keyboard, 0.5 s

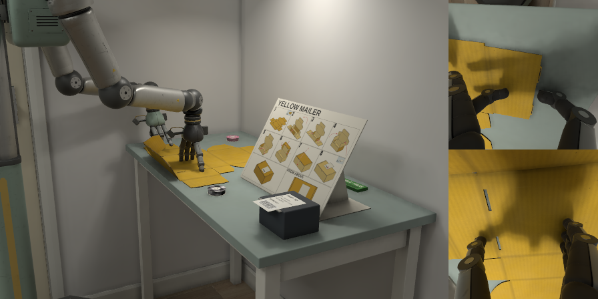R -114 509 1673, 1 100 1, -43 -1 90, 126, tips 0 -75 145, 23 74 147, 0 74 146, -23 74 147. L -282 516 1946, 12 99 -9, -44 13 89, 43, tips 0 31 129, 23 -100 132, 0 -30 131, -23 -103 129. Base. Camera 526, 0 27 96, 100 0 0

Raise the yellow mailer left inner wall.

R> x10 middle 0 0 1 L> d2 f9 w2 e1 index 0 -1 -2
